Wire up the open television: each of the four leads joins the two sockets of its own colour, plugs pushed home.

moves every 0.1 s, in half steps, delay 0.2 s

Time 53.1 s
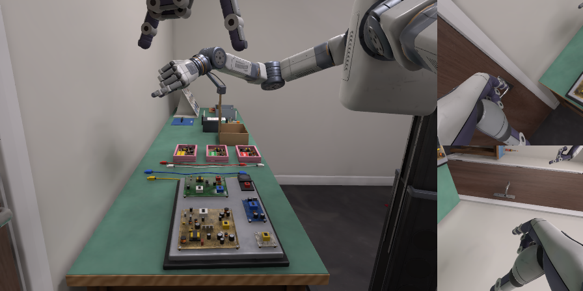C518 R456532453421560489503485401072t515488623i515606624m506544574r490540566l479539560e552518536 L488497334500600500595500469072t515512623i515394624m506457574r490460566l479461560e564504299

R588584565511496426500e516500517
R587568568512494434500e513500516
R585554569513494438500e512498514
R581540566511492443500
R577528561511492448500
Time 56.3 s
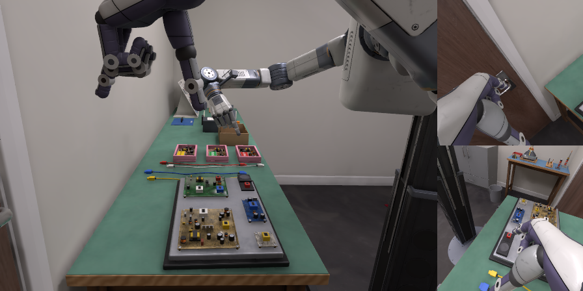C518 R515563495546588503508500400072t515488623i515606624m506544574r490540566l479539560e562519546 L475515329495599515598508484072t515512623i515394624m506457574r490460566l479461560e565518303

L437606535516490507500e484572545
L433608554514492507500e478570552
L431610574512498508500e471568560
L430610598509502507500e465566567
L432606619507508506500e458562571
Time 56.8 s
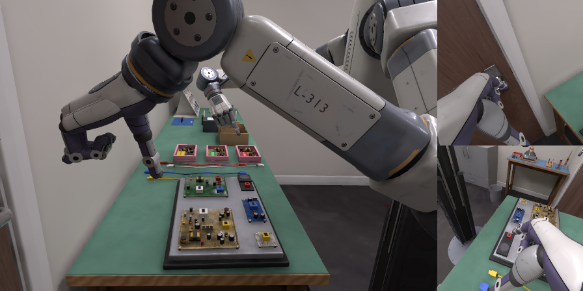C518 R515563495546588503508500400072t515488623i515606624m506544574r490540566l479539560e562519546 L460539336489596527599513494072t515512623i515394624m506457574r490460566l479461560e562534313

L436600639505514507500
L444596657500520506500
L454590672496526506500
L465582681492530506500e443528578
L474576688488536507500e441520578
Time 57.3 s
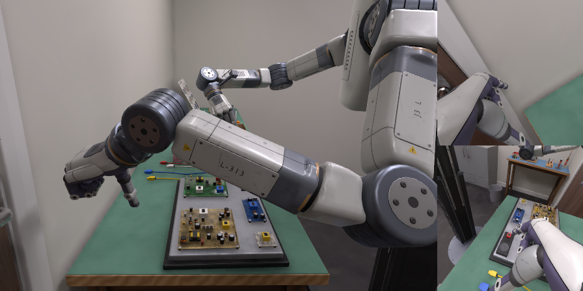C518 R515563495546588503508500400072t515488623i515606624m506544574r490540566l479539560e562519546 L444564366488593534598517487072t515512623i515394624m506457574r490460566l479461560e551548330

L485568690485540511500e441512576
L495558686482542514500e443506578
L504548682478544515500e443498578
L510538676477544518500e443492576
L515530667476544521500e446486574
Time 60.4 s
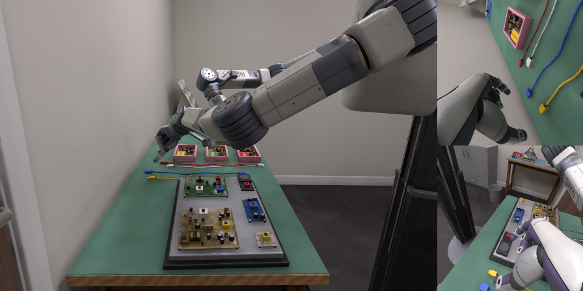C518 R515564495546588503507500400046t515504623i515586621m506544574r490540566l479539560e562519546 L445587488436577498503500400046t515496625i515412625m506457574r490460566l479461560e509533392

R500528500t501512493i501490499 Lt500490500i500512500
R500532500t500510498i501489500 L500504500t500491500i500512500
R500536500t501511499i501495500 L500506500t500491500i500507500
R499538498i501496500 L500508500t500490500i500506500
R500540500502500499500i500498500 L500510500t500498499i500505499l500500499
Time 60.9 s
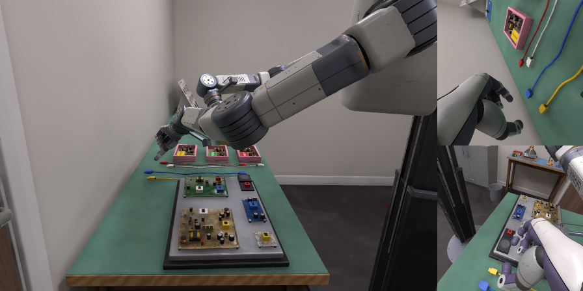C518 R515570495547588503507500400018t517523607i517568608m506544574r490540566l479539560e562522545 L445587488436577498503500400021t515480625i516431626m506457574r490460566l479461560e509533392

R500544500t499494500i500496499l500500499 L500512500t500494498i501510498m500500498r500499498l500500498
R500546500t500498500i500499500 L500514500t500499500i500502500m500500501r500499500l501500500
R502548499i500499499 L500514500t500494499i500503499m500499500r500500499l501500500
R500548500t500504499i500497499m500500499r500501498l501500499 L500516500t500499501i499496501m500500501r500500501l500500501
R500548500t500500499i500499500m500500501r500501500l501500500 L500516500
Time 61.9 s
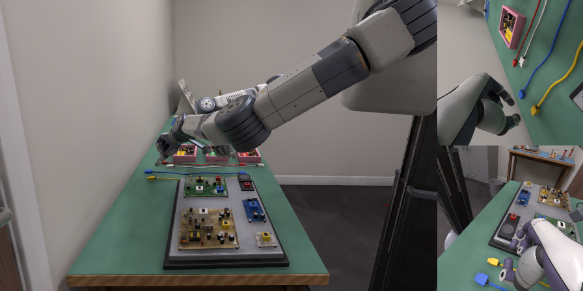C518 R515591495547588504508500400009t517529606i518562607m506544573r490540565l479539559e562530538 L445594488436577498503500400007t515470624i515438625m506457574r490460566l478461560e511535394

R500538500 L500518500
R500534500 L500518500
R500528500 L500514500
R500524500 L501512502
R500516500 L500510500
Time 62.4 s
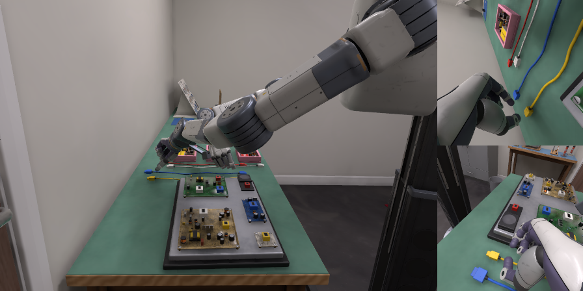C518 R515602495547588504508500400008t517531607i518564607m506544574r490540566l479539560e561534533 L445599488436577498503501400007t515470625i515438625m506457574r490459566l478461560e512537396

R500508500
R500502500
hold
hold
R510512502 L494512500
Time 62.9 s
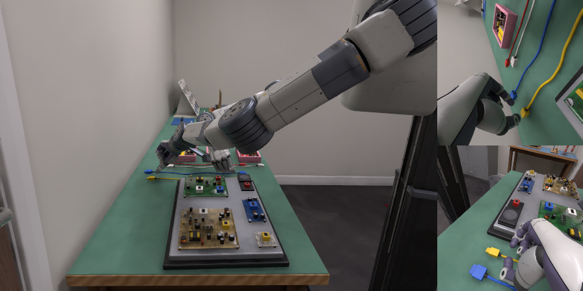C518 R515605495547588504508500400008t517531607i518564607m506544574r490540566l479539560e560535531 L445601488436577499503501400007t515470625i515438625m506457574r490459566l478461560e513537397

R519524503 L487526501498500501500
R520532502497498499500 L486532504
R516530502 L491532504
R509526501 L494528500
R503522501 L497522499
R499516498 L500516500
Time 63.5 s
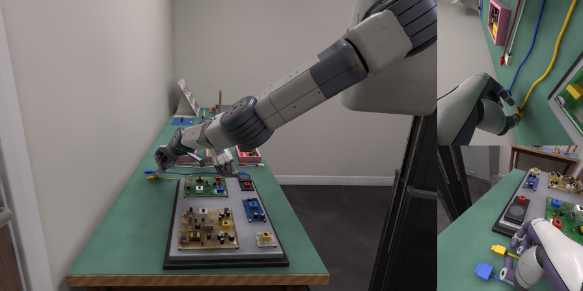C518 R518611495547588503508499400008t517531607i518564607m506544574r490540566l479539560e562537531 L443606488436577498503500400007t515470625i515438625m506457574r490459566l478461560e514537402

R501512497 L501510502
R500508496i499501501 L500506500
Ri499501501
Li500498500
L499506498t501499500
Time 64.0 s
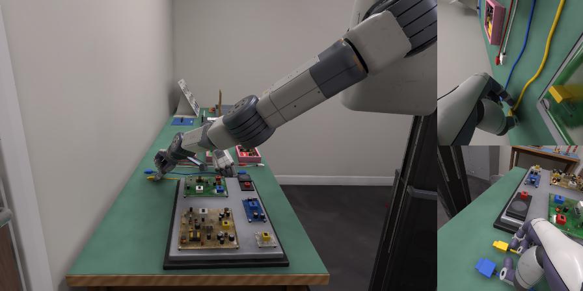C518 R518613496547588503508499400008t517531607i518563607m506544574r490540566l479539560e562538529 L443609489435576498503500400008t515470625i515438625m506457574r490459566l478461560e515537405

Ri499502501
Rt500505500i500496501 Lt500494500i500503501
Ri500495500
Ri501495500 Lt501493500i501505500
R501506497502500499500i501494500 Lt501494500i501507500
Rt499503500 Lt500495500i501507500
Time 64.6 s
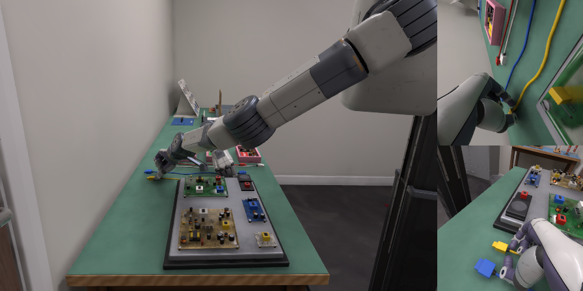C518 R518614495547588503508499400005t518532607i518560608m506544574r490540566l479539560e562538529 L443609489435576498503500400003t514466625i515439626m506457574r490459566l478461560e515537405

Rt499500500i500495500 Lt500494500i501508499
Rt499498500i500495499 Lt500496499i501508498
Ri500495499 Lt501491497i502514496m500500499r500500499l500500499
Ri501495499 Lt501487495i503518494m500500497r500500497l501500497
Rt499501500i500499500 Lt501487495i503518494
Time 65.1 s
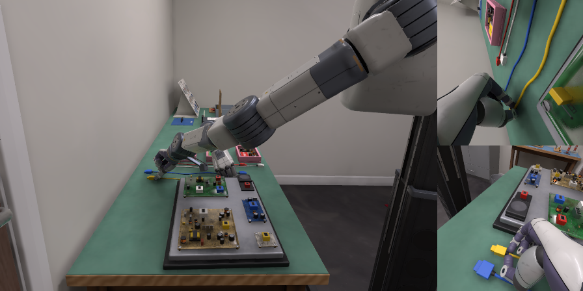C518 R518614495547588504508500400000t518534607i519553608m506543574r490540566l479539560e562538529 L443609489435576499503501400000t515460625i516443627m506457574r490459566l478461560e515537405

Rt500504499i501497498m500500499r500500499l500500499 Lm500500497r500500497l501499497
Rt500507498i501495497m500500497r500500497l500500497 Lm500500497r500500497l501500498
Rt500507497i501494496l501500497 Lm500500497l500500498
Rt500507497m500500497r500500497 Lm500500497r500500497l500500498
Ri501494496m500500497r500500497l501501498 Lm500500497l500500498
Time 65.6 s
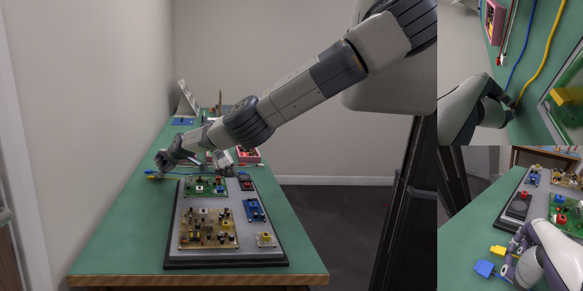C518 R518614495547588504508500400000t518535606i520551608m506543573r490540565l479539558e562538529 L443609489435576499503501400000t515460625i516444627m506457570r490460562l479460556e515537405

Rm500500497l500500498 Lm500500497r500499497l500499498
Rm500500497r500500497l500500498 Lm500500497l500499498
Rm500500497r500500497l500500498 L498506494r499499498
R500498500e500494504 L498500494m500499498r499499498l500499499
R502490499m500500497r500501497l500501498e501490513 L498494494l500499499
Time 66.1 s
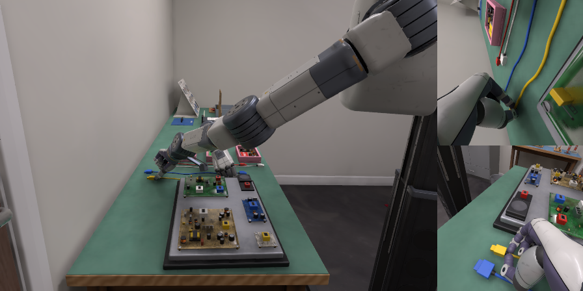C518 R518614495547588504508500400000t518535606i519551607m506543567r491540560l479539554e562538529 L443609489435576499503501400000t515460625i516444627m506457565r491459558l479459552e515537405

R502478499499500503500t500506498i501495497l500501498 L498484494499500498500m500499499r500499499
R501464497500500506500t500504499i501496498m500501498r499501499 L499472498500500494500t500490497i502513496r500499499
R501442497498500512500t500503499i501497498m500501500r499501500l500501500 L501452497502500488500t500493498i501510497m500500501r500499500
R501422493499500518500m500501502r499501501l500500501 L504436494501500482500m500500502r500500502l501501501
R503404481497500523500r500501502l500500502 L508420482501500476500t501491498i502510497m500500503l501501502
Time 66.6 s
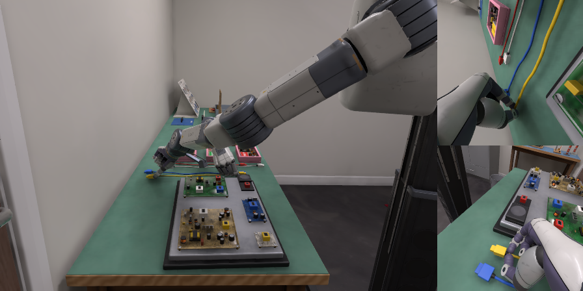C518 R518609495544589504509500400000t518535606i519551608m506544564r490541557l479541552e563536533 L443606488438578498503500400000t515461625i516445627m506455563r490458556l478458551e514536402

R506392467498502527500i500496498m500500502 L515410472501500471500
R509388453496500532500t500504498 L522404459501500467500t501490497i502511497l500500501
R510386442496500536500t500505498i501495497r500500499l501500500e530466546 L529402449502500462500t500489496
R511390428495500541500m500500498r500500498l500500499 L536408440502500458500i501511496
R514398418496500543500t500506497i501494496l500501498 L541414431502500454500e480460426
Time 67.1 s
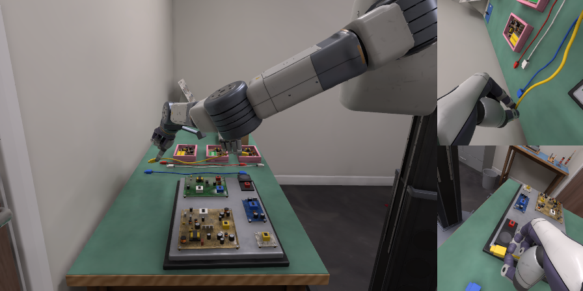C518 R519585488523597502508500400000t518535606i519551608m506544566r490542559l478541554e572530547 L447586482456590499503500400000t516461625i517446626m506455566r490458558l479459553e505528389

R515412410495500545500i500494497m500501498r500501498 L546424423504498451500r500500501e488466423
R514426403495500545500m500501498 L548436417503498449500l500500501
R516450396496500547500i501495497l500500499 L552456411503498449500m500501501
R516470392495500550500t500504499i501496498m500499500l501500500 L555474408502500447500
R517490389495500550500t500504498m500499502r500500501l501499501 L557492403502500447500
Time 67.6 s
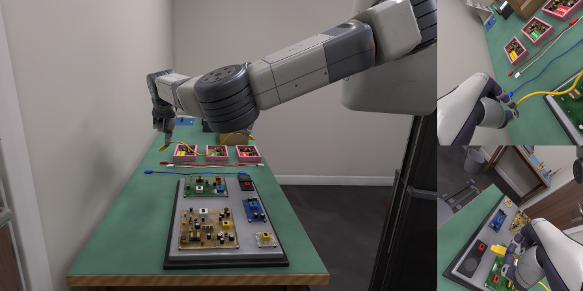C518 R520563467485599500508501400000t518535606i519551608m507545563r490543557l478542552e575525552 L459567464493600501504501400000t515461625i516445626m506455566r490458559l478459554e501519371

R515500385495500550500r500499502 L560498399502498447500
R513504384495500550500t500504498m500500502l500499502 L560504399503498449500
R513504384495500550500t500505498 L562506399503498449500t501488496i503514495m500499499l501500499
R514504386496500547500i501495497 L559506402502500452500t501487496i503515495m500499498r500500499e533504434
R513504391497502545500t500506497i501494496m500500499r500501499l500501499 L560506404501500454500t500490497i502512496m500500499
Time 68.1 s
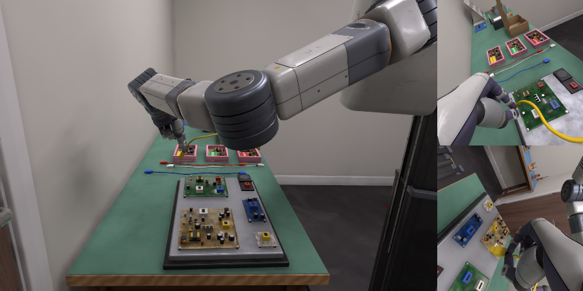C518 R522560439446584496508500400000t518535607i520551608m507544565r490542558l478541553e571536541 L475565440534594503505501400000t515461625i516445626m506456567r490458559l478459554e506521353

R512504393498502542500t500507497m500500498r500501498l500501498 L558508409502500458500
R510504398496500538500t500507496i501493495 L557514412501498461500m500500501r500500501l500500501
R510506403497500534500t500508496 L554524417501500465500
R507508413497500529500m500501499 L549536424501500471500m500500501
R507510422499500524500t500506497i501494496r499500499 L544548434502500478500t500491497r500500499
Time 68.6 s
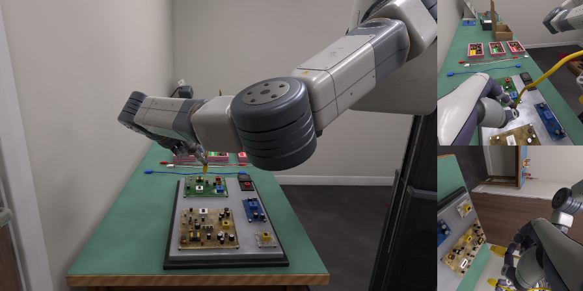C518 R524560415423563495507500400000t518535607i519551608m507544564r490543557l478542552e572553517 L489566420563578505506501400000t515461625i516445627m506456566r490458559l479459553e515522337

R506510430499500518500 L540558440501500482500t500492498i501510497r500500499
R504510442498500512500t500504499i501496498m500500501 L533562449499500487500
R503510455m500499502r500500502l501500501 L527562461e519510488
R500508470t500504498m500499503r500499502l501499502 L519558473499500498500e511510495
R501506482r500499502 L511552485e505512502
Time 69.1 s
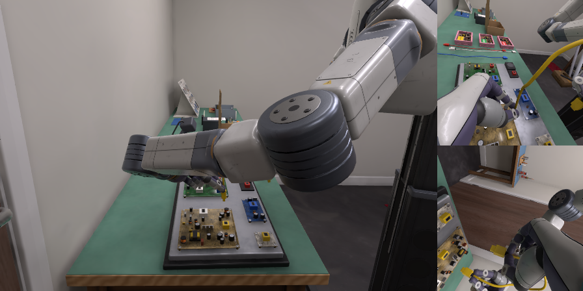C518 R525562395412548495506500400000t518535607i519551608m507545563r489543556l478542551e575560500 L500578403576564505507500400000t515461625i516445627m506456567r490458559l479459554e524525329

R501504491 L506540493
R501504497 L502524499
L500512500
hold
hold
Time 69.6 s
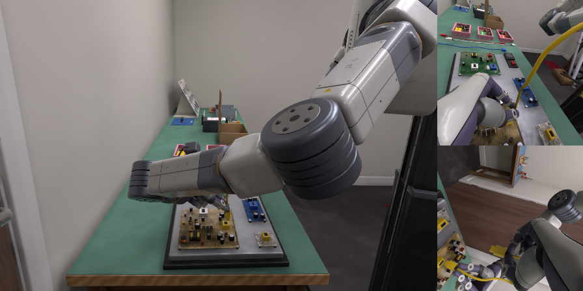C518 R525563391412548494507500400000t518535607i520551608m507544566r490542559l478541553e575561495 L502588400577564505507500400000t515461625i516445627m506456567r490458559l479459554e525528329

hold
R498522496 L498500501501500502500
R499546492501502502500 L498502501503500503500
R500572489501504502500 L498502501504500505500
R499584487500506500500 L498502501504500505500
R499588487 L498502501504500505500
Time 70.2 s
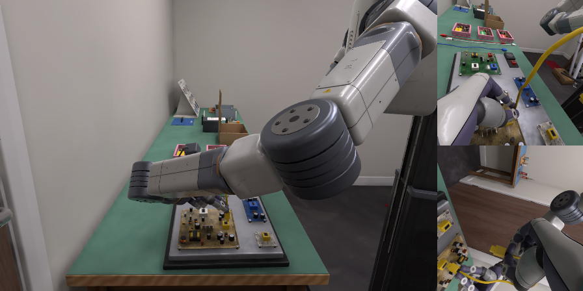C518 R525566391412548494507500400000t518535607i520551608m507544566r490542559l478541553e577562495 L502588400576565505507501400000t515461625i516445627m506456567r490458559l479459554e525528329

R500580489500504500500 L498504501503500503500
R500566494
R498548496
R499530498 L501500502501500502500
R500520500
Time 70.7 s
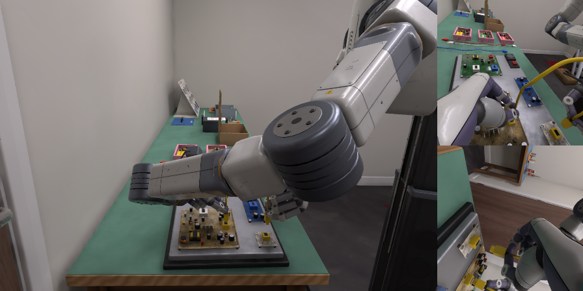C518 R525587388412547498502501400000t518535607i520551608m507544566r490542559l478541553e586566492 L502589400574567508506504400000t515461625i516445627m506456567r490458559l479459554e526529329

R500510500
hold
hold
hold
R499502498 L497504499
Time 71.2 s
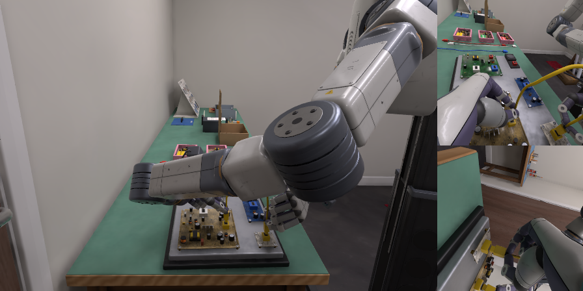C518 R525591388412547498502500400000t518535607i520551608m507544566r490542559l478541553e588566492 L502589400573567508506505400000t515461625i516445627m506456567r490458559l479459554e526529329

R499504498 L497506499
R499506498 L497510499
R500508500e496498502 L500510500
R499510503 L500512500
R500512504 L502514499t500491497i502510497
R500514504i501495497 L501516497t500490496i502512496
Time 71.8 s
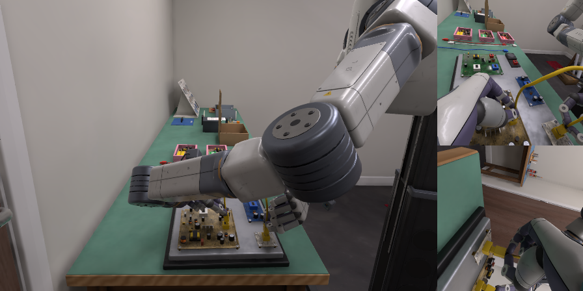C518 R525592387412547498503500400000t518535607i520551608m507544566r490542559l478541553e588566491 L501591400574567508506505400000t515461625i516445626m506456567r490458559l479459554e526529330

R500514504t501506497 L503516497m500500499l500500499
R499514507i501494496m500500499r500501499l500501499 L506516498t498490497
Rt501507497i501493496m500500498r500501498
Ri500492495l500501498
Rt500508496m500501498 L506514498m500500501r500500501l501500501
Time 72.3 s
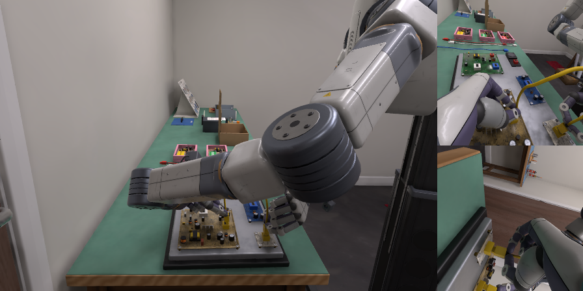C518 R525593387412547497503500400000t517535607i520551608m507544566r490542558l478541553e588566492 L501592400573567508506505400000t519461625i516447626m506456566r490458559l478459553e526530331

R498518512r500501499
hold
hold
R498518510 L506510500
R498516510 L506504500
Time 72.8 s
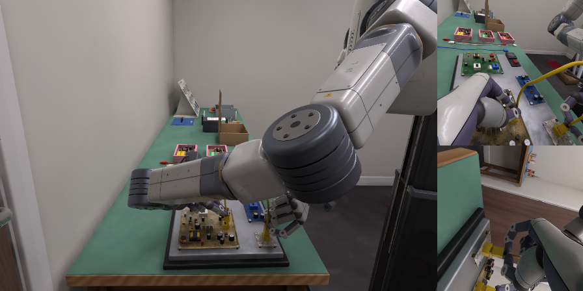C518 R525592387412547497503499400000t518535607i525551608m507545563r490543556l478542551e588566491 L501592400573567508506505400000t520461625i516447626m506456567r490458560l479459554e526530331

R498516510 L504494500
L503484501
L501484502
Lt499492497
Lt499491497i501509497m500500498r500500498l500500499
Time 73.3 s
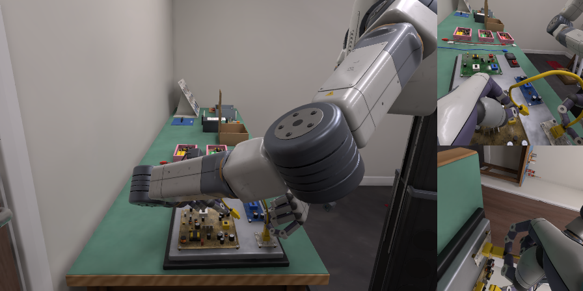C518 R525592387412547497503499400000t518535607i525551608m507545563r490543556l478542551e588567491 L502590400573567508506505400000t517458625i517450625m506456567r490458560l479459554e526529329

Lt500489496i502511496l500499498
Lt500488496i502513496m500499497r499499498
Lr499499498l500499498
hold
Lt500485495i502513495m500500499
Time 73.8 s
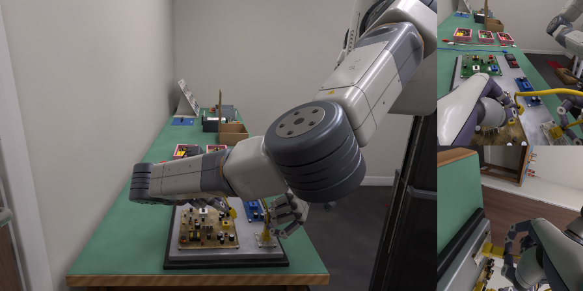C518 R525592387412547497503499400000t518535607i525551608m507545563r490543556l478542551e588566491 L502589400573567508506505400000t516459625i517449625m506455564r490457558l478458552e526528329

hold
Li502513495
Lt500484495
hold
hold
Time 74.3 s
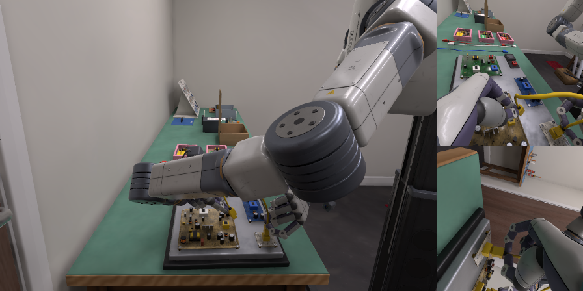C518 R525592387412547497503499400000t518535607i525551608m507545563r490543556l478542551e588566491 L502589400573567508506505400000t516460625i517450625m506455563r490457556l478458551e526528329

Lt501483495i503513495
hold
hold
hold
hold
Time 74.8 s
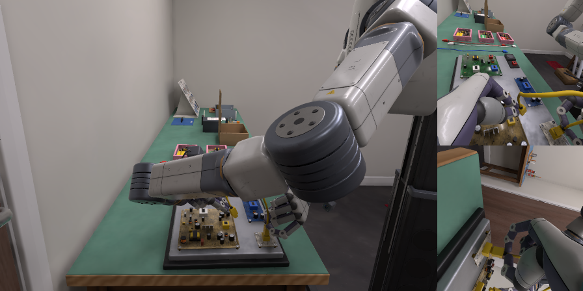C518 R525592387412547497503499400000t518535607i525551608m507545563r490543556l478542551e588566491 L502589400573567508506505400000t516459626i522450625m506455563r490457556l478458551e526528329

hold
Lt504485495i497510495
hold
hold
R498520516
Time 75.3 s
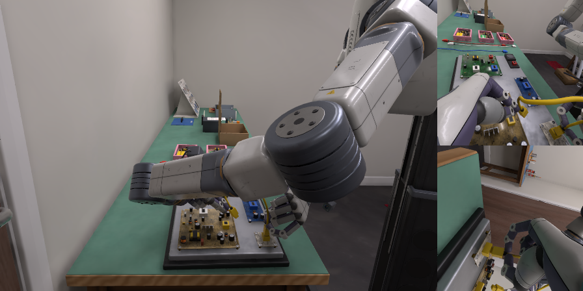C518 R525592387412547497503499400000t518535607i525551608m507545563r490543556l478542551e588566491 L502589400573567508506505400000t511455625i522455624m506455563r490457556l478458551e526528329

R498524522
R498528527
R497532525 L497502503
R496532521
R497536523
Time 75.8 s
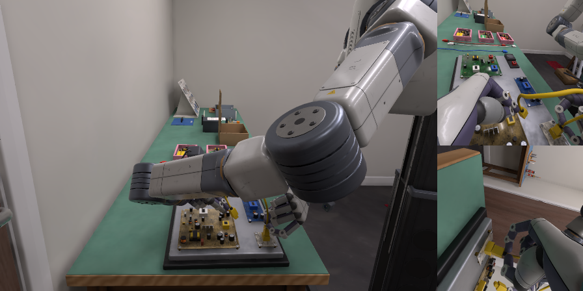C518 R525593388412546496503498400000t518535607i524551607m507545563r490543556l478542551e589566492 L502589399573567508506505400000t511455624i522456623m506455563r490457556l478458551e526528329

L498500501
hold
hold
hold
hold
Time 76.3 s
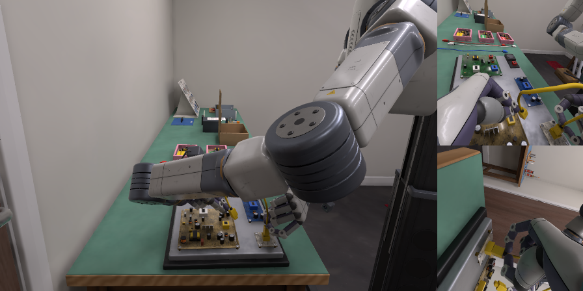C518 R525593388411546496503498400000t518534607i524550607m507545563r490543556l478542551e589567493 L502589400573568508506505400000t511455624i522456623m506455563r490457556l478458551e526529329

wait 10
R498524516 L496498502t505487496
R498512510 L494496502t505492498i497505498m500500502r500500501l501501501
R499510509 L490490502t504504500i496494501m500503504r500500502l500500503
L487486501t505513500i495482502m500501509r501503506l501502504
L484480498t506514500i496481502m500501506r500502508l501502507
L482474499i497484501m500500506
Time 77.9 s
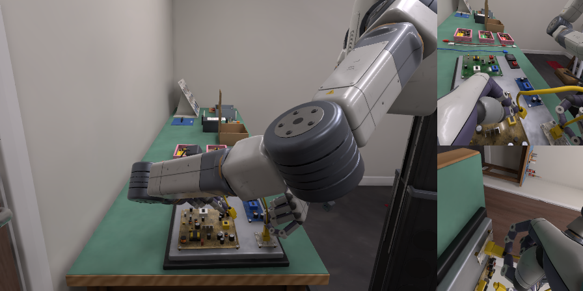C518 R525593388412547497503499400000t519534607i524550607m507545563r490543556l478542551e588567492 L501588400573567508506505400000t509456624i519455624m506456564r490457557l478459552e526528329

L480470499m500500502r500500504
L478464500m500500502l500500501
L480464498m500500502
L481464497
L485472500
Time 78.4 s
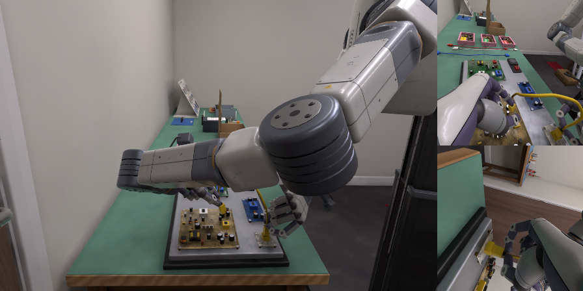C518 R525593388412547497503499400000t519534607i524550608m507545563r490543556l478542551e589567492 L497582399573568508506505400008t515469624i516437625m506457573r490460566l479461559e524526329

L489482500
L494492502
hold
hold
hold
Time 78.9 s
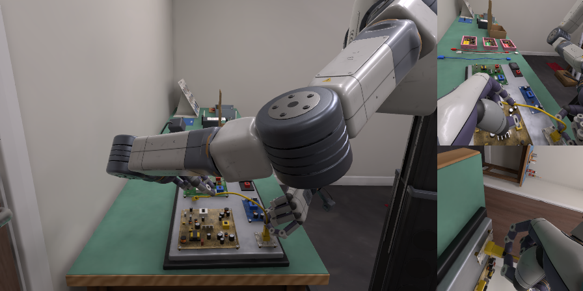C518 R525593388412547497503499400000t519534607i524550608m507545563r490543556l478542551e589567492 L493576399573567508506505400008t515470624i515437625m506457574r490460566l479461559e523524329

hold
Ri496494496
Rt500507497i496495497m500499501r500499500l500500501
R499510507t500501498i497503499m500499505r500498504l501498503
R497506503t500494500i498512500m500499508r500498507l501499505
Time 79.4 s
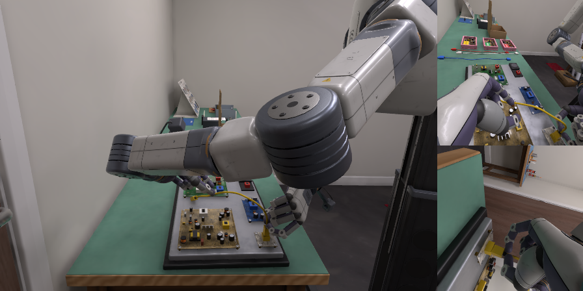C518 R525593388412547497503499400000t518535607i523551608m507545563r490543556l478542551e589567492 L493575399573567508506505400008t515470624i515437625m506457574r490460566l479461559e522524329

R499502503t500492501i498514500r500498508l501499504
R506492500i498513501m500500506 L499500498
R520484501t500497500i499506500l500500502
R538472502i500501500r500500502l500500502
R548462506r500500501
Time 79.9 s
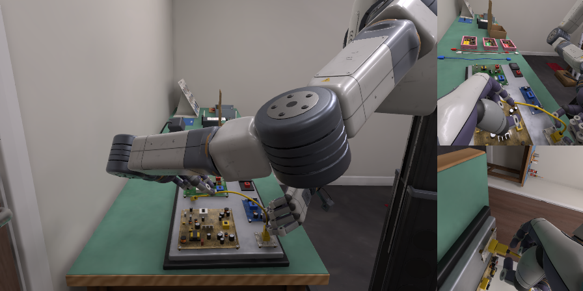C518 R525594389412547498502500400011t517529607i518565608m507544572r490540565l479540556e589567493 L493576399573567508506505400008t515470624i515437625m506457574r490460566l479461559e522524329

R541456522499494498500i500498500
R525458546501490497500i500499500l500499501
R496462575500482496500e452466600
R474470595500478496500e433444625
R453478606500474496500l501500501e423422633
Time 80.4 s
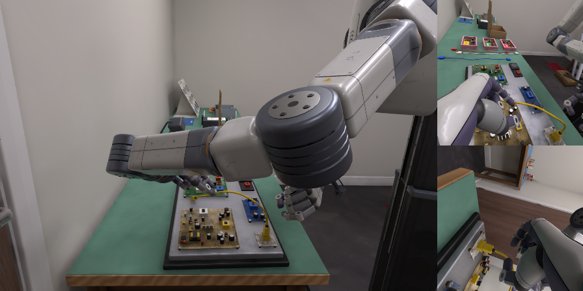C518 R534585393412548495506500400012t517528606i517566608m507544574r490540566l478540558e591566499 L493575399573567508506505400008t515470624i515437625m506457574r490460566l479461559e522524329

R443484604502474495500
R433490595501476493500
R427496586501478493500
R423500581502480495500
R429502575500482496500
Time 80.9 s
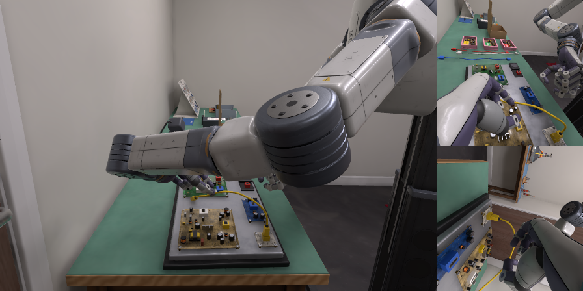C518 R524580416417552478526500403012t517528606i518566608m507544574r490540566l479539560e574548529 L493575399573567508506505400008t515470624i515437625m506457574r490460566l479461559e523524329

R444502558501486497500
R462500539501490497500
R482500520
R492500508
hold
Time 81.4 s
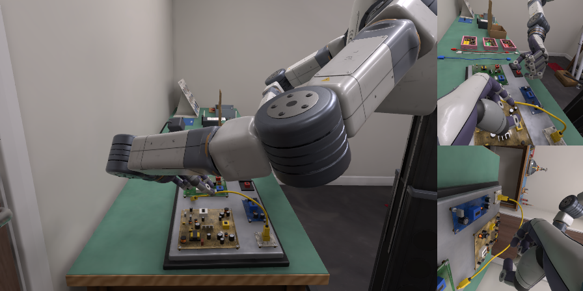C518 R510580432423554467539500408012t517528606i518566608m507544574r490540566l479539560e561524542 L493575399573567508506505400008t515470624i515437625m506457574r490460566l479461559e523524329

hold
hold
L500498500
L500492500
L499480503
L497472508
